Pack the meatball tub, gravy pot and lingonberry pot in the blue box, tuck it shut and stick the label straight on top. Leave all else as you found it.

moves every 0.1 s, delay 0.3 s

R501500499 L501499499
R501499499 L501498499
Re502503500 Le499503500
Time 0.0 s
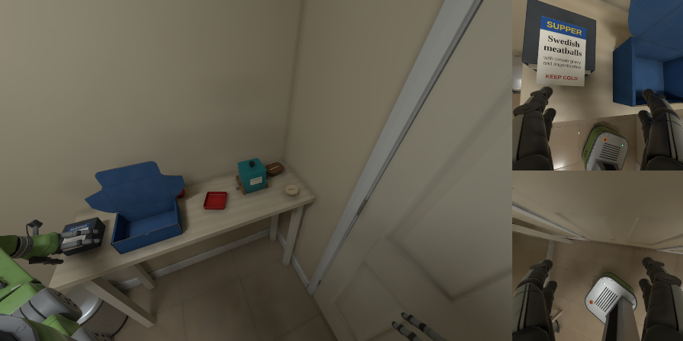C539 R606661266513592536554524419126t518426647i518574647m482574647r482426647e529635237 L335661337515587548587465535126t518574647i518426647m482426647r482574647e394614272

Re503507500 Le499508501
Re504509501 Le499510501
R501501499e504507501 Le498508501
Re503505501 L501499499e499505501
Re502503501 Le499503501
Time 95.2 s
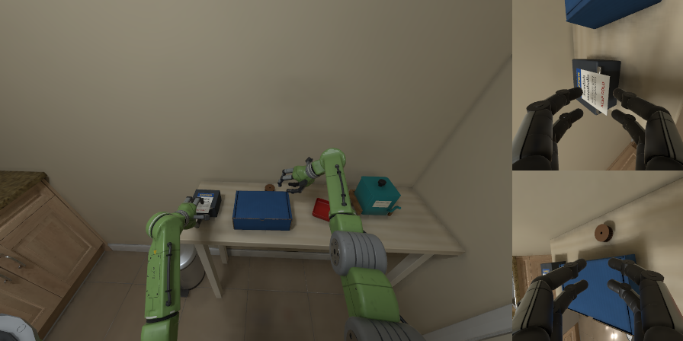C539 R532642399449578535580559486029t519478647i518523646m482522646r482478647e555604301 L437656374505564576496577436041t519529646i518471647m482471647r482529646e447640254

R507502498t500505500i500496500m500496500r500505500 L502510502t500496500i500505500m500505500r500495500
R500511501t500505500i500496500m500496500r500505500 L501508505t500496500i500505500m500505500r500495500
R493511503t500505500i500496500m500496500r500505500 L501505505t500496500i500505500m500505500r500495500
R489505504t500505500i500496500m500496500r500505500 L500503504t500496500i500505500m500505500r500495500
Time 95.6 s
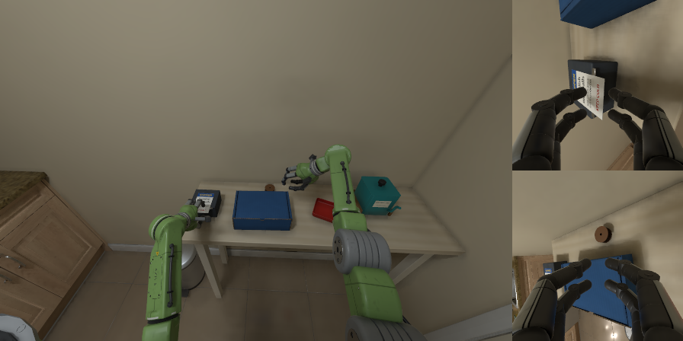C539 R535640399449578536580559486016t519485647i518517646m482517646r482484647e557602301 L438660375505564576496577436028t519522646i518478647m482477647r482523646e447641254

R492501502t500505500i500496500m500496500r500505500 Lt500496500i500505500m500505500r500495500
R497499499t500505500i500496500m500496500r500505500 Lt500496500i500505500m500505500r500495500
Rt500504500i500496500m500496500r500505500 Lt500496500i500505500m500505500r500495500
Ri500496500m500496500r500505500 L501498499t500496500i500505500m500505500r500495500
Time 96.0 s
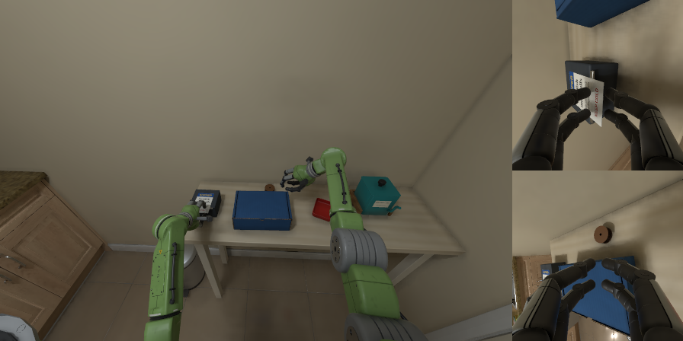C539 R532643401449578535580559486005t519492647i518513646m482512646r482490647e556603302 L438661377505564576496576436017t519517646i518484647m482483647r482517646e447641255

Ri500496500m500496500r500503500 Lt500496500i500506500m500505500r500495500
Ri500495500m500495500 Lt500496500i500506500m500505500r500495500
Rt500502499i500499499m500499499r500502499 L500496499t500496500i500506500m500505500r500495500
Rt500506497i500492496m500492496r500509496 L500492499t500495500i500501500m500506500r500495500
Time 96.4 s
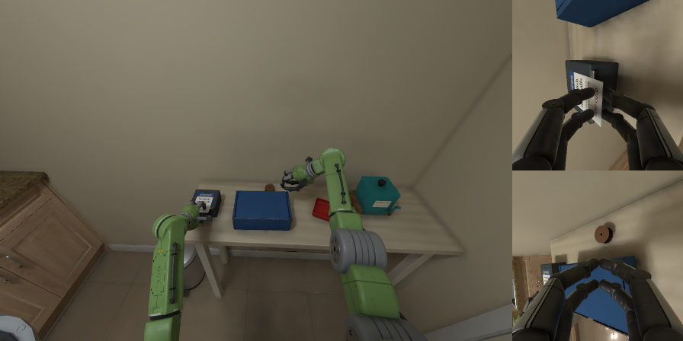C539 R532643401449578536580559486000t519495647i518509647m482508647r482494647e555603302 L438661377505564576496577436006t519512646i518490647m482489647r482511647e447641255

Rt500505498i500495498m500495498r500507497 L500488498t500498499i500506497m500505498r500495498
Ri500495498m500495498 L500483497t500493496i500516492m500514493r500487493
L499480496t500487493i500523487m500522487r500480488e499499506
L499478496t500485492i500522487m500522486r500478487
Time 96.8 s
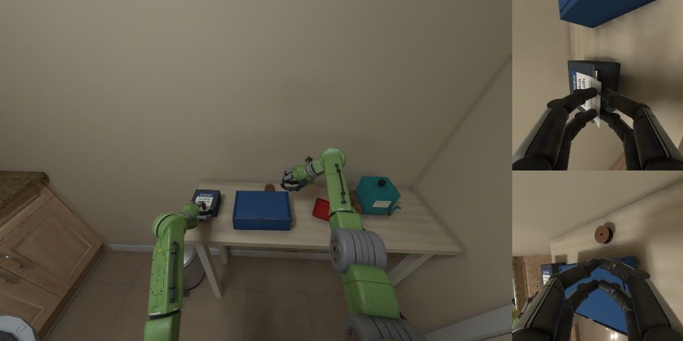C539 R532643401449578535580559486000t519496647i518508646m482507646r482495647e555603302 L438658377505564576496577436000t519508647i518492647m482493648r482507647e447640256

L500475495i500521488m500521487r500479488
Rt500503498 L500473495m500521488
L500471495
L501469495i500520489
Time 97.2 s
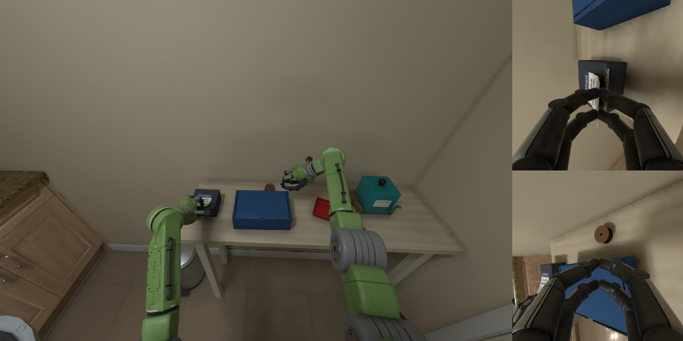C539 R532642401449578536580559487000t519496647i518508647m482508647r482495647e555603302 L438648375505564577496577436000t519507645i518496645m482495645r482506645e447638257

L508471498501500500500
Ri500496498m500496498r500505497 L518475502502499500500
L530477505503499500500
L540478508503499500500
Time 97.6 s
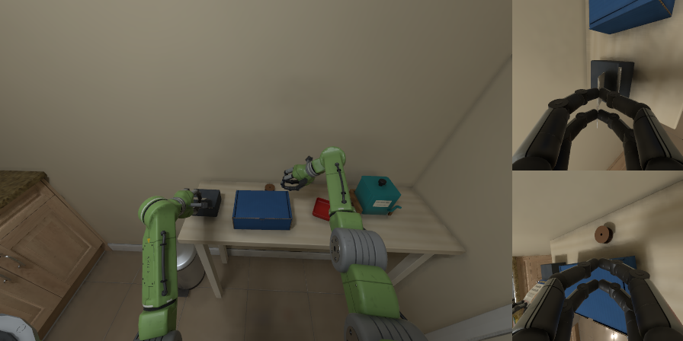C539 R532642401449578536580559486000t519496646i518508646m482508647r482495647e556603302 L439636374505564577496577436000t519507645i518496645m482495645r482506645e447635260

Rr500505498 L547482509503500500500
L550486510504500500500
L551493510504500499500
Rt500502499r500505498 L551499510504500499500
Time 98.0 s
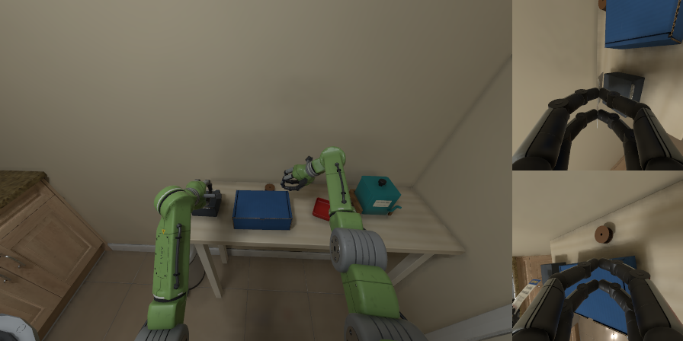C539 R532642401449578536580559486000t519496646i518508646m482508646r482495646e555603302 L455627378503561579497580439000t519507645i518496645m482495645r482506645e450633264

L551504510504499500500
L551508509504499500500
L550511508504500499500
Rr500504498 L549513506504500499500
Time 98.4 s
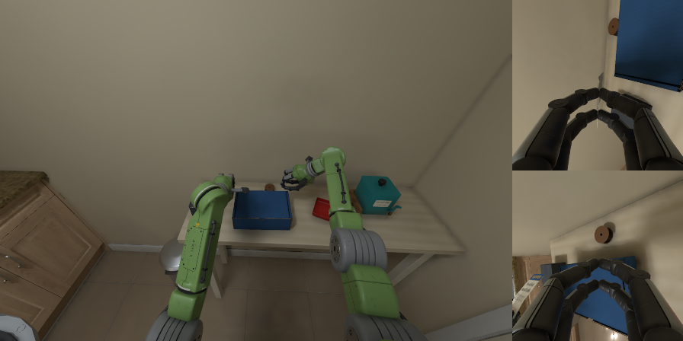C539 R532642401449578536580559486000t519495646i518508646m482508646r482495646e555603302 L477626383502556583498583444000t519507645i518496645m482495645r482506645e457632268

L544514503503500500500
L537513500503500500500
L526509499
Rm500497499 L515506498
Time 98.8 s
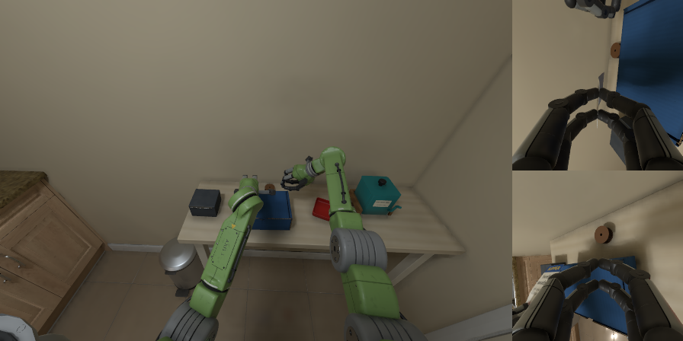C539 R532642401449578536580559486000t519495646i518508646m482508646r482495646e555603302 L497632386502552585499585448000t519507645i518496645m482495645r482506645e464632270

Rm500497499 L506502498501500499500
Rm500497498 L501501499
hold
L499499499500501500500
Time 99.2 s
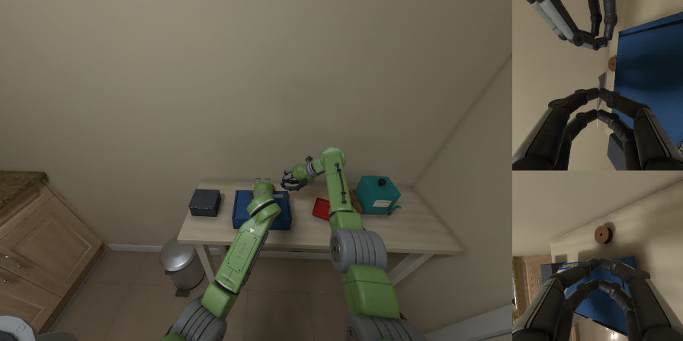C539 R532642401449578536580559486000t519495646i518508646m482508646r482495646e555603302 L505635386502550586499586450000t519507645i518496645m482495645r482506645e467633271

Ri500497499
hold
hold
hold
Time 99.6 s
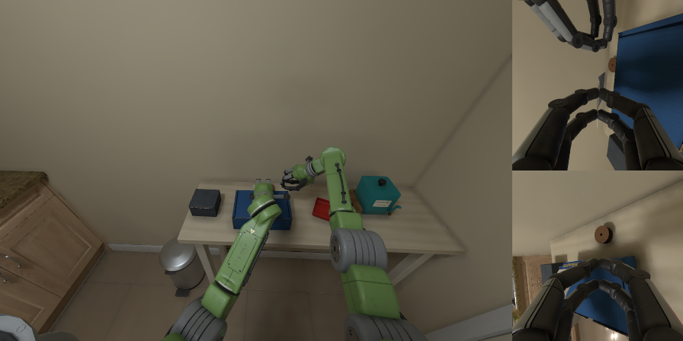C539 R532642401449578536580559486000t519495646i518508646m482508646r482495646e555603302 L506635386502550586499586450000t519507645i518496645m482495645r482506645e467633271

L498499499
R499498499
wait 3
R499499498 L499503495
L498506491
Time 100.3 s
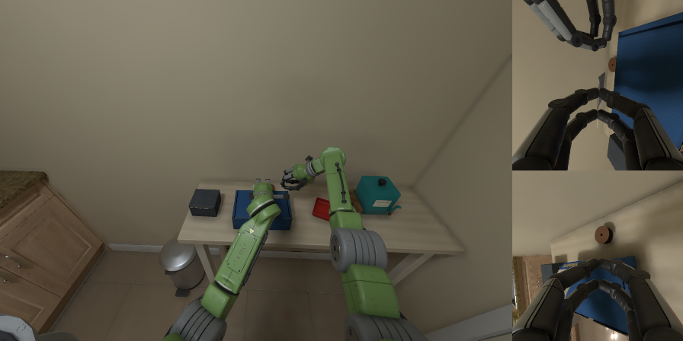C539 R532642401449578536580559486000t519495646i518508646m482508646r482495646e555602302 L505635386502550586499586450000t519507645i518496645m482495645r482506645e467633270

L498509489500501500500
L498512488
L499514488499500500500
R499500499 L499514489498500500500t500485492i500519490
R494501500 L499513490498500500500
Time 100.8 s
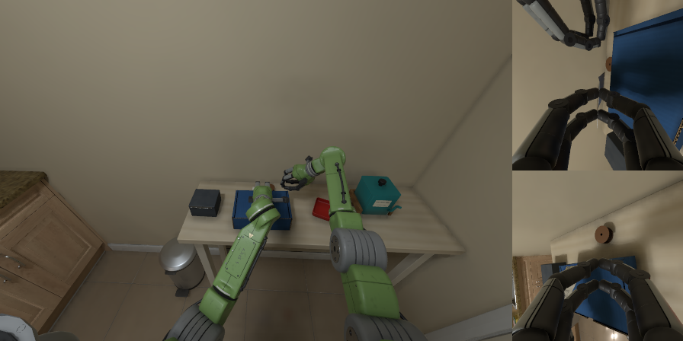C539 R532642400448578535580559486000t519495646i518508646m482508646r482495646e555603302 L505638383503550586498586450000t519507645i518496645m482495645r482506645e464635266

R488503500 L499513491498500500500
R477506501 L499512492497500500500
R468509502500501500500 L499512493496500500500
R465510501 L499512494495500500500
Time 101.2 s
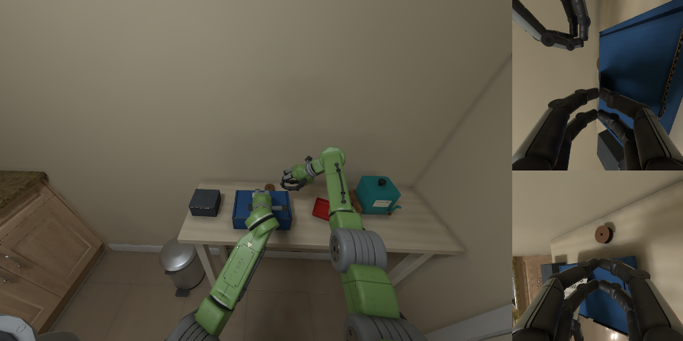C539 R530642401449578535580559487000t519495646i518508646m482508646r482495646e554603302 L504644378503552585498585448000t519507645i518496645m482495645r482506645e463637263

R466509500 L499511495494500500500
R467508500 L499508496495500500500
R470508500 L500506497496500500500
R480510499m500497499
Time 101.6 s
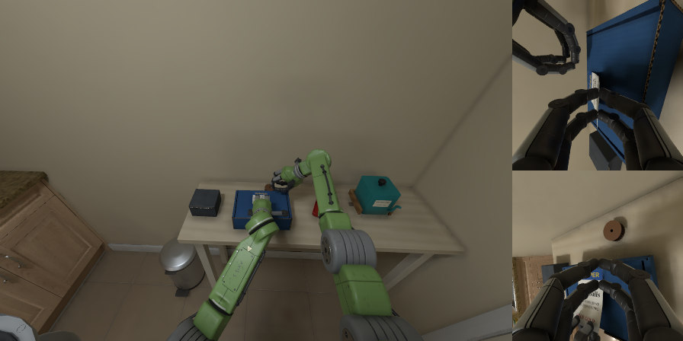C539 R517647402449578535580559486000t519495646i518508646m482508646r482495646e548604302 L505650376503558582498582442000t519507645i518496645m482495645r482506645e463637263

R490512499 L500500498
R497513498
R500511498r500503498
R500506498
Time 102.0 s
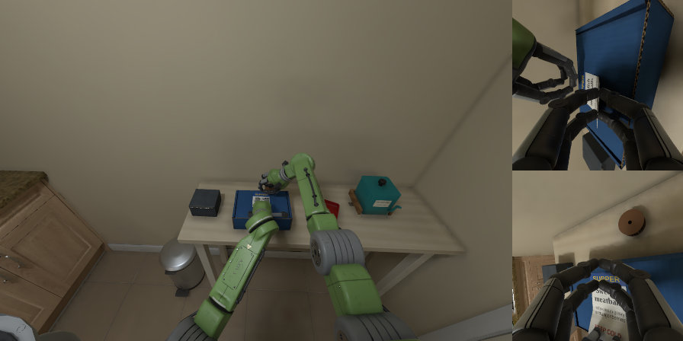C539 R507651402449578536580559486000t519495646i518508646m482508646r482495646e544606303 L505653375503562579498579438000t519507645i518496646m482495645r482506645e463637263

hold
hold
hold
L500499502492500500500t500492496i500510495m500511495r500489495
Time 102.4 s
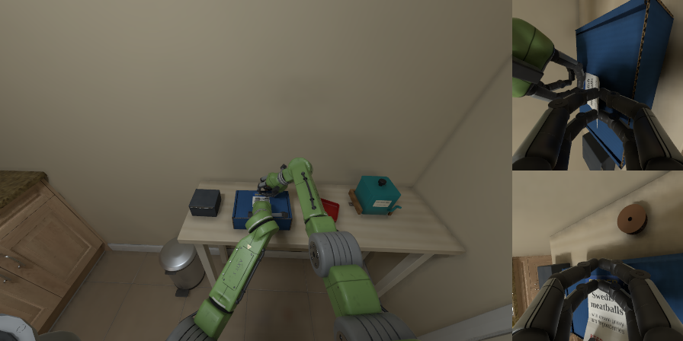C539 R506654402449578536580559486000t519495646i518508646m482507645r482494646e544607303 L504652375503562579498579439000t519506645i518496646m482495645r482506645e463637263

L500498503484500500500t500500501i500501500m500501500r500499500
L500496504481500500500t500501500i500499500m500499500r500501500
Rm500499499 L500497504481500501500t500502500i500499500m500499500r500502500
L500498505481501501500t500502499i500498499m500498499
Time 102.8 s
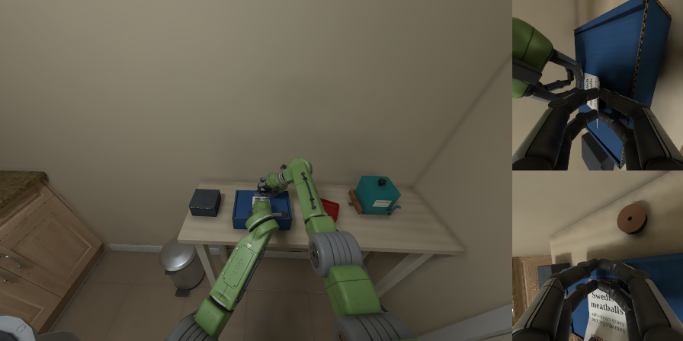C539 R507654403449578536580559486000t519495646i518508646m482506645r482494646e544607303 L505652376503567574498574433000t519507645i518495646m482495646r482506645e465634268

Rr500504498 L500499505481500500500t500503500i500497500m500497500r500503500
L500499504481500500500t500510500i500489500m500490500r500510500
Rm500499500 L500500501483500500500t500512501i500490501m500491501r500512501
L500500499486500500500t500512501m500493501r500511501
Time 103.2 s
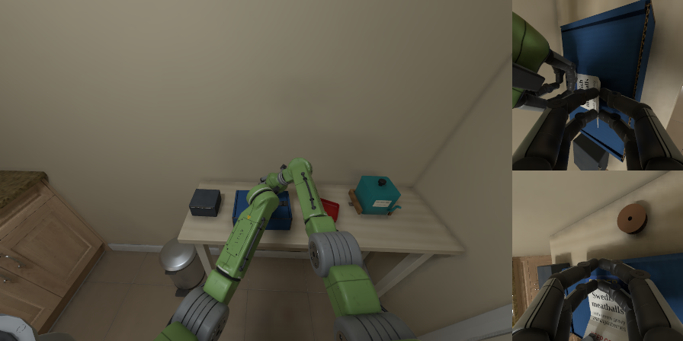C539 R506654403449578536580559486000t519495646i518508646m482507645r482494646e544607303 L505652377502585553497553415000t518509645i518493646m482493646r482508645e470624281

Rr500503499 L500498496489500500500t500508501r500507501
R500501498 L500496492492500500500i500498500m500498500r500505500
Rm500501500 L499495490495500500500t500499500i500504499m500504499r500497499
L499496493t500492498i500511496m500511496r500488496
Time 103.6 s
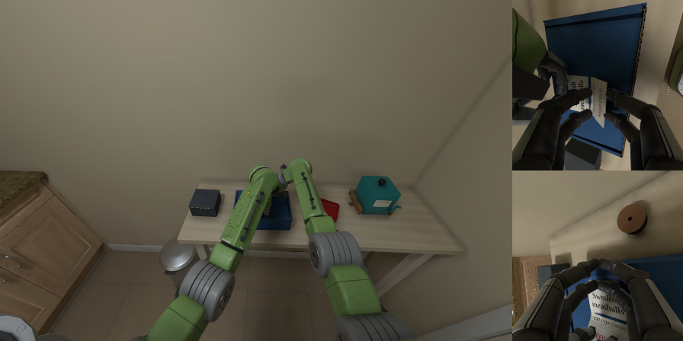C539 R506654402449578536580559486000t519495646i518508646m482506645r482494646e544607302 L504653377502595532498532405021t518521646i518484646m482484646r482520646e472615289

L499498496499500500500t500486496i500518493m500518493r500481493
Lt500486495i500518492m500518492r500481492
Lt500503502i500489504m500489504r500508503
Lt500510504i500482505m500482505r500512504
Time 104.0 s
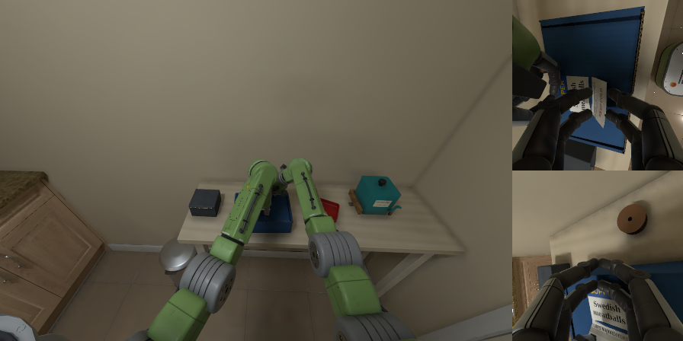C539 R506654402449578536580559486000t519495646i518508646m482506644r482493646e544607302 L504652374502596526497526404012t518517645i518490644m482490644r482514645e472613290

Lt500513504i500480505m500480505r500515504
Lt500509502i500491501m500491501r500512502
Lt500506501i500499500m500499500
hold
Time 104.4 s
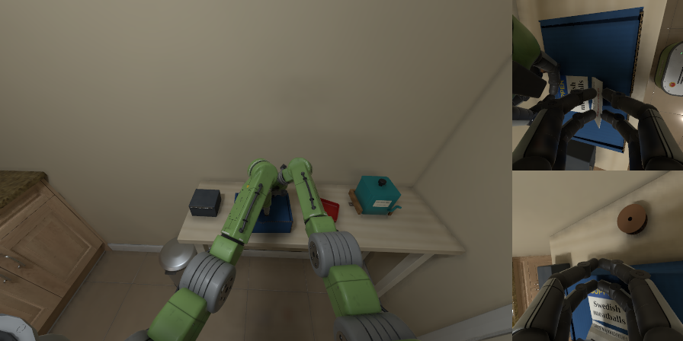C539 R506654402449578536580559486000t519495646i518508646m482506644r482493646e544607302 L504652374502597526497526403018t518518646i518483646m482483646r482517646e472613290

Lt500499500r500500499
Lt500493498i500506498m500506498r500491497
Lt500490497i500509497m500509497r500487496
Lt500499499i500499500m500499500r500498500
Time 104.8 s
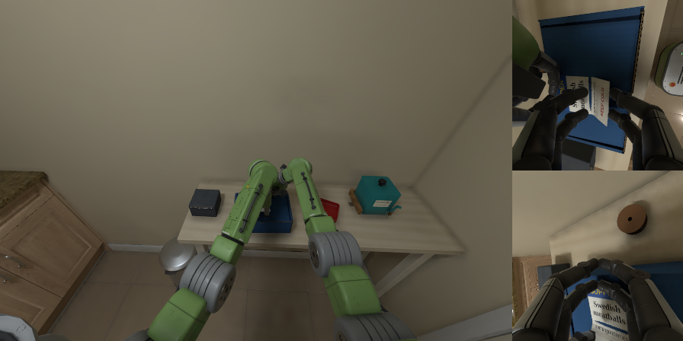C539 R506654402449578536580559486000t519495646i518508646m482506644r482493646e544607302 L504652374502597526497526404029t518524647i518479647m482479647r482524648e472613290

Lt500503501
Li500495502
L500500499
L501500499
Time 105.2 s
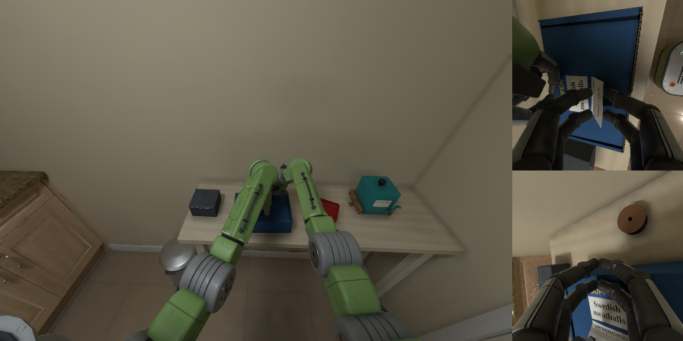C539 R506654403449578536580559486000t519495646i518508646m482506644r482493646e544607303 L504652374502597526497526403019t518518645i518483645m482483645r482517645e472613290

hold
hold
hold
L499497494
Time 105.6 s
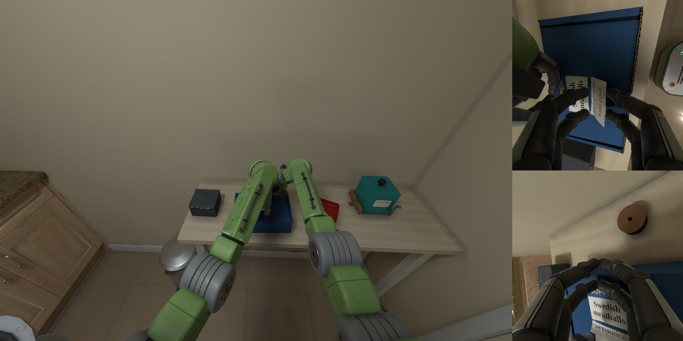C539 R506654403449578536580559486000t519495646i518508646m482506644r482493646e544607303 L505652374502597526497526403025t518521647i518480647m482480646r482520646e472613290

R500501498 L499492490
R500497498 L500484491501500500500
R501492498 L500477495503500500500
R506488498m500499500 L500479500507500500500
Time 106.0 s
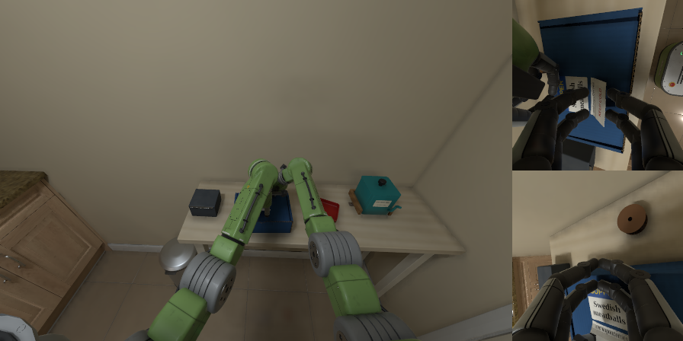C539 R506654402449578536580559486000t519495646i518508646m482506644r482493646e544607302 L505651373502597526497526403025t518521647i518480647m482480646r482520646e472613289

R513488498i500496498 L499486504511500500500
R524493497 L499492507515499500500
R533497496500499500500r500503498 L500495510518499500500
R539498496m500498499 L500496511519499500500
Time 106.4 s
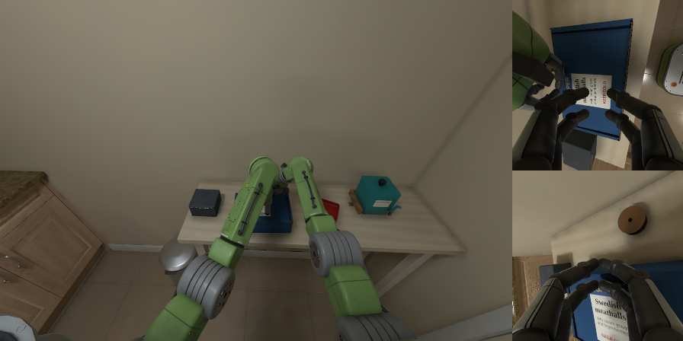C539 R508651402449578536580559486000t519495646i518508646m482508645r482494646e545606302 L505643372502594533497533406025t518521647i518480647m482480646r482520646e471614286

R539500496500498500500r500503499 L500497513518499500500
R531503496m500497499r500503499 L500501519515499500500
R520505497 L500506526512500500500
R509508499500500500500 L499512535507500500500
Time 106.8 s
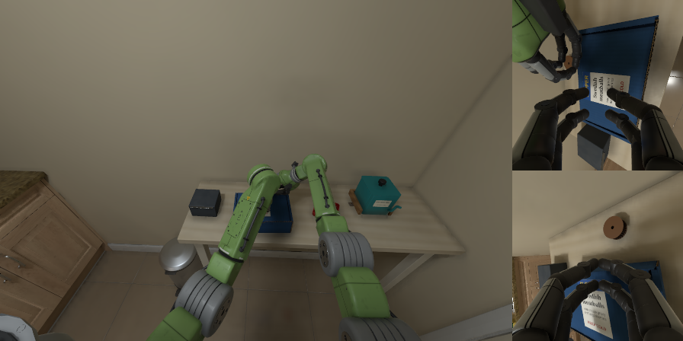C539 R523650401449578536580559487000t519495646i518508646m482508645r482495645e552605301 L505641378502583556499556417025t518521647i518480647m482480646r482520646e470622280

R503509499 L499517539
R499506499 L499518532501500500500
Ri500497499r500504499 L499518521
L499517509
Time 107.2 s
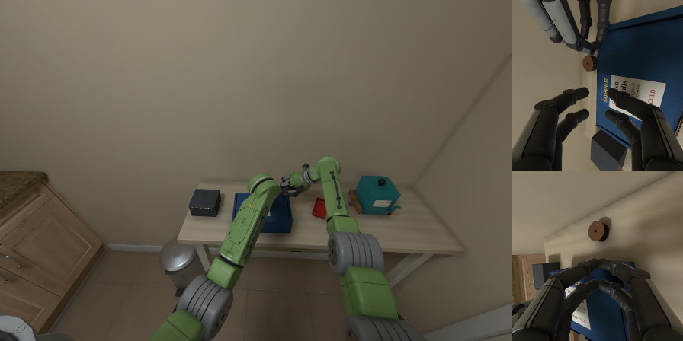C539 R530653401448578535580559488000t519495646i518508646m482508645r482495645e555606302 L505645391501575566499566425025t518521647i518480647m482480646r482520646e471622286

L498514500
L499508492
L499503486
L499503481r500501500
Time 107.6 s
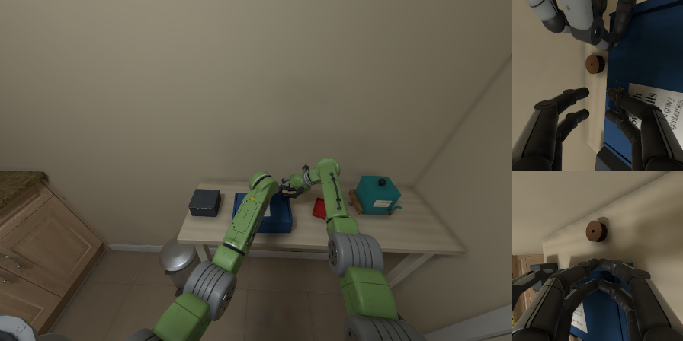C539 R530654400448578535580559487000t519495646i518508646m482508645r482495646e554606301 L505652399501575567499567425025t518521647i518480647m482480646r482520646e471622288

L499503479
L499503478t500503501
L499503477r500503501
L499503477
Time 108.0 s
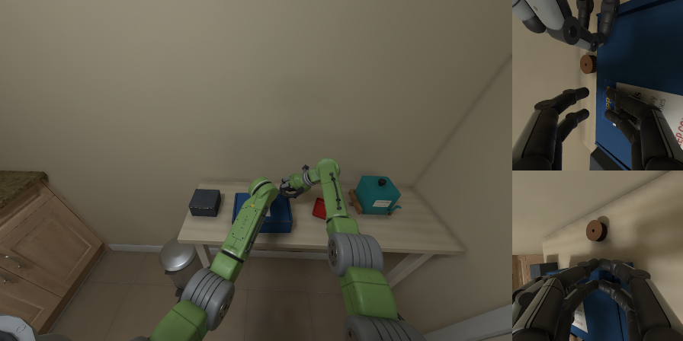C539 R530654400448578535580559488000t519495646i518508646m482508645r482495646e555606301 L505654393501574567499567426023t518519646i518480647m482480646r482519646e470626283

Rr500503498 L499503478t500504501r500504501
L499503478
L499503479t500505501
L499503480t500505502r500504501
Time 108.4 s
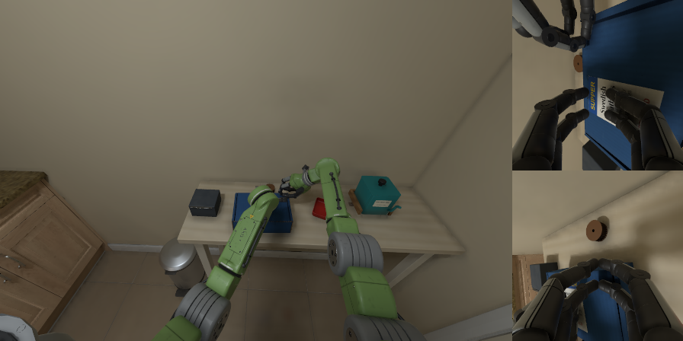C539 R530654400448578535580559488000t519495646i518508646m482508645r482495646e555606302 L505654384501574567499567426023t518519646i518480647m482480646r482519646e468629276

L499502482r500505501
L500499486t500505502
L500496490
L499490494t500505501
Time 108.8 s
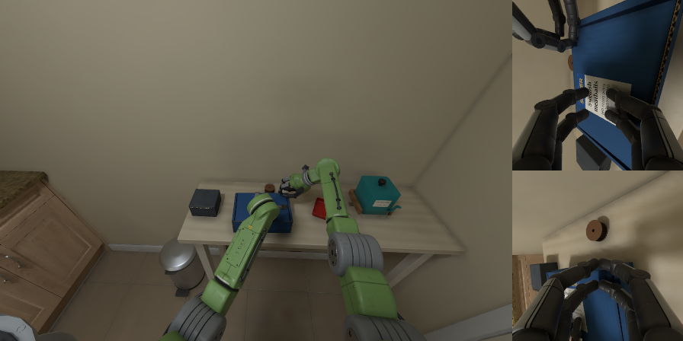C539 R530654401448578535580559488000t519495646i518508646m482508645r482495645e555606302 L504654376501574567499567426023t518519646i518480647m482480646r482519646e466631270

L499484496t500503500r500499500
L499487497t500498499r500497500
Lt500496499
L500499499
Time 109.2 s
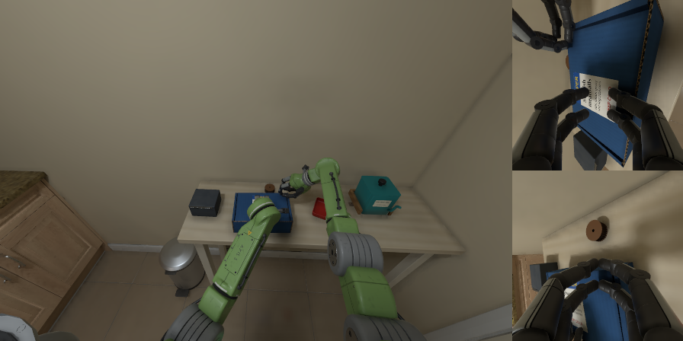C539 R530654401448578535580559487000t519495646i518508646m482508645r482495645e555606302 L504651372501574567499567426029t518524648i518480647m482480646r482523647e466630269

hold
R500499499r500503499 L500498499t500502500i500497500m500497501r500503500
R500495499t500496500i500503500m500504501r500496501 L499494499t500507500i500492500m500492501r500508500
R500490499t500484501i500513501m500515502r500484502 L498489499i500493500m500493500
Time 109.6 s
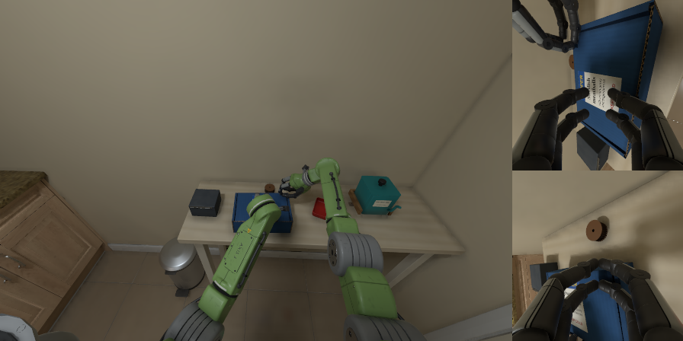C539 R530654400448578535580559487000t519495646i518508646m482508645r482495645e555606302 L504649372501574567499567426025t518521647i518480647m482480646r482520647e466630269

R502481497t500477500i500520501m500522501r500476501 L494482496
R506474494t500481499 L488477491
R513468489t500490500i500510500m500510500 L478474484
R519466485t500497500m500503500r500496500 L469475479
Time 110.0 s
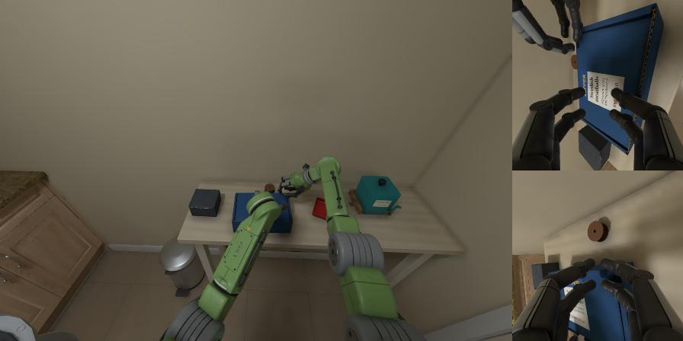C539 R531650400448578535580559487023t519480647i518519647m482520647r482481647e555605301 L503645371501574567499567426039t518528647i518473647m482473647r482528647e466629269

R520468485 L469477479
R516475487t500501500 L473481483
R511483492r500501500 L480486488
R507490496i500499500m500499500 L488492493
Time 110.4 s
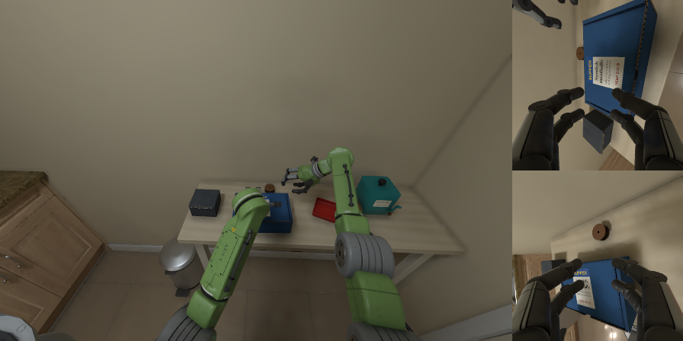C539 R538637395448578536580559488042t519471647i518529647m482529647r482471647e558601298 L493634364501574567499567426040t518528647i518472647m482472647r482528647e461628264

R504494498 L494496497
R501498498
hold
Rr500501500
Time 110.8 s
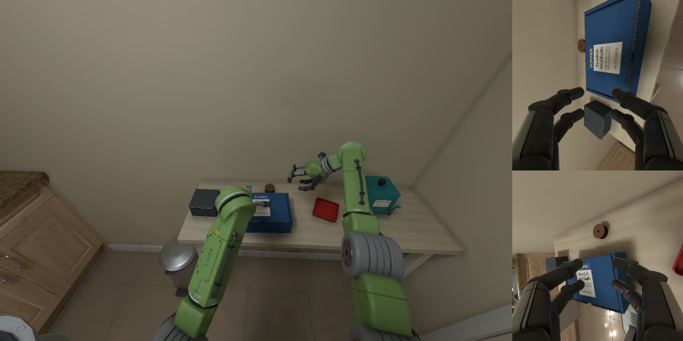C539 R542632393448578535580559487041t519472647i518528647m482529647r482471647e560599297 L487630361501574567499567426040t518528647i518472647m482472647r482528647e459627262

hold
hold
hold
hold
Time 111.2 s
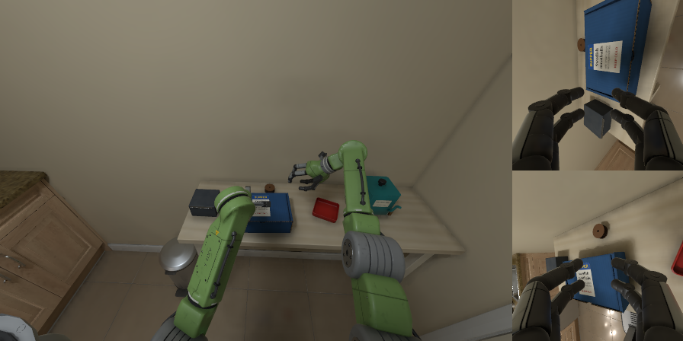C539 R542632393448578535580559487040t519472647i518528647m482528647r482472647e559599297 L487630361501574567499567426040t518528647i518472647m482472647r482528647e459627262

hold
hold
hold
hold
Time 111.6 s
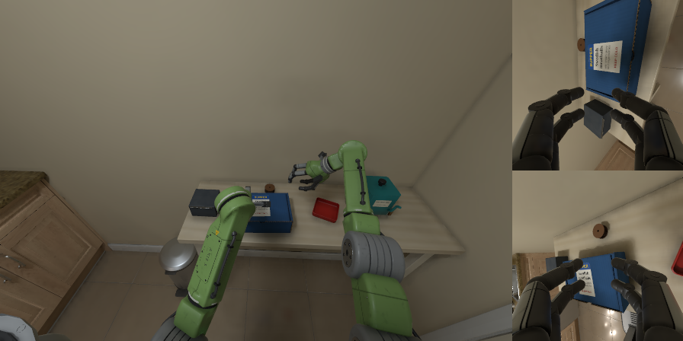C539 R542632393448578535580559487040t519472647i518528647m482528647r482472647e559599297 L487630361501574567499567426040t518528647i518472647m482472647r482528647e459627262

hold
hold
hold
hold
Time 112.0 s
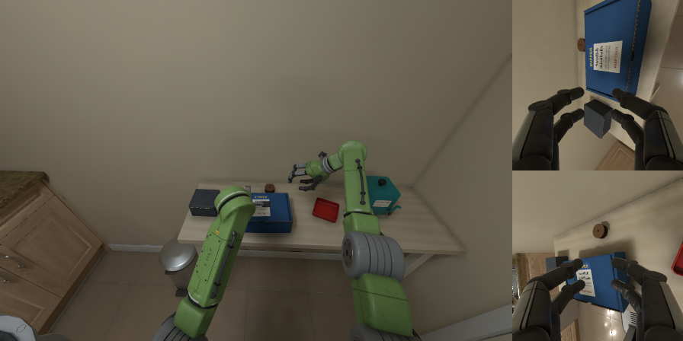C539 R542632393448578535580559487040t519472647i518528647m482528647r482472647e559599297 L487630361501574567499567426040t518528647i518472647m482472647r482528647e459627262

done
